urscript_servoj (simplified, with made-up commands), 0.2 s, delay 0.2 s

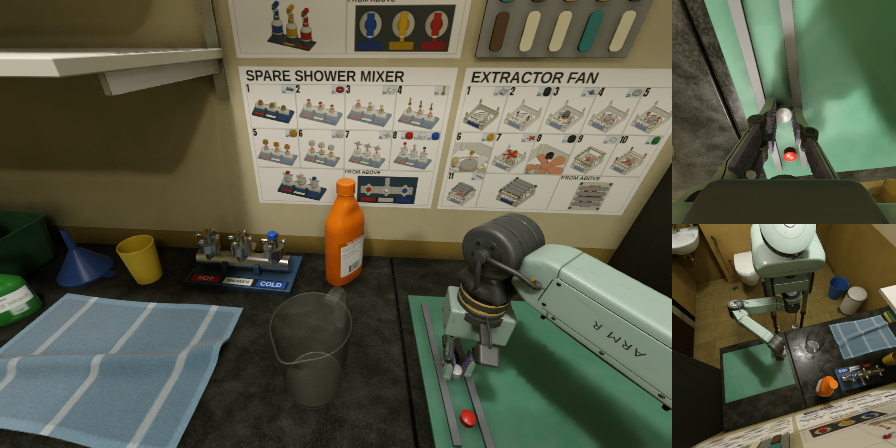R joints 87 101 -75 127 -72 95 -134, 566 -132 33, 0 0 -100, -5 -100 0, 19. Torso joints 600. Base. Head 10 32. Camera 244 16 491, 83 15 -53, 18 -98 0
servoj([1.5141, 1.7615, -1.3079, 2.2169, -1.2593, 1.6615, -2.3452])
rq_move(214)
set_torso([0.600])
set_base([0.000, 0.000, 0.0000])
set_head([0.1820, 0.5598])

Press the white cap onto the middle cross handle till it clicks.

servoj([1.5111, 1.7685, -1.2953, 2.2086, -1.2469, 1.6692, -2.3465])
rq_move(226)
